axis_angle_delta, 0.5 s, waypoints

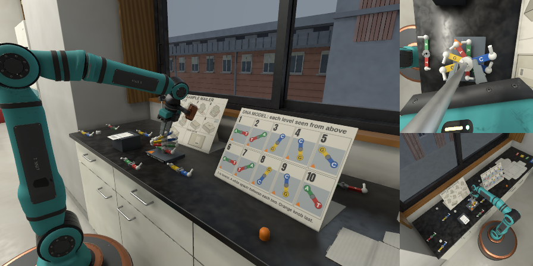R 553 71 931, -13 34 -93, 93 37 0, 29. Base. Camera 57 -864 1231, 58 76 -28, 80 -60 -1

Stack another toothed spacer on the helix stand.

position: 0.0 0.1 0.0; rotation: -0.59 -0.81 0.06 0.4; gripper: 4.1
base: 0.0 0.0 0.0
